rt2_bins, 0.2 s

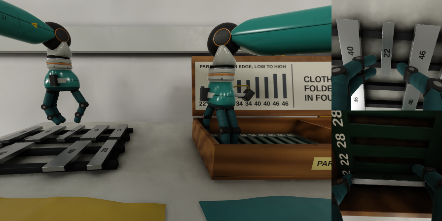R 528 -127 37, 0 1 -100, -99 -10 0, 106, tips 0 -65 146, 12 50 148, -12 67 146. L 615 306 70, 1 0 -100, 8 -100 1, 33, tips 0 25 145, 12 -25 147, -12 -25 146. Base. Head 0 12. Camera 198 0 185, 98 0 -21, 0 -100 0

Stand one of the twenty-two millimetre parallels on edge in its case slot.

0 127 128 128 128 128 128 71 128 123 127 128 128 128 128 136 127 128 128 128 128 128 128 188 128 128 128 128 128 128 128 128 128 128 128 128 128 128
